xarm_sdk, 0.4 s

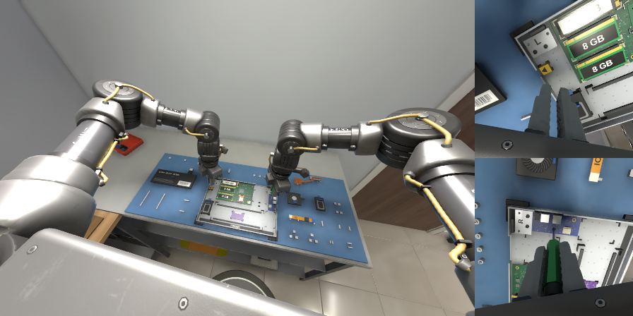R 488 -47 116, 0 0 -100, -92 -39 0, 16. L 481 228 99, -8 7 -99, -62 -79 0, 9. Base. Head 14 48. Camera 126 19 691, 65 16 -74, 24 -97 0
right.set_servo_cartesian([488.0, -47.1, 116.3, -180.0, 0.1, -66.8])
right.set_gripper_position(121)
left.set_servo_cartesian([480.8, 227.9, 98.5, -179.9, 6.0, -38.2])
left.set_gripper_position(70)
base.move(0.0, 0.0, 0.0)
head.move(13.9, 47.9)

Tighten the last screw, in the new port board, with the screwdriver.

right.set_servo_cartesian([488.1, -47.0, 113.2, -180.0, 0.1, -119.3])
right.set_gripper_position(0)
left.set_servo_cartesian([481.4, 228.0, 98.3, -179.9, 6.0, -38.2])
left.set_gripper_position(74)
head.move(13.8, 47.9)
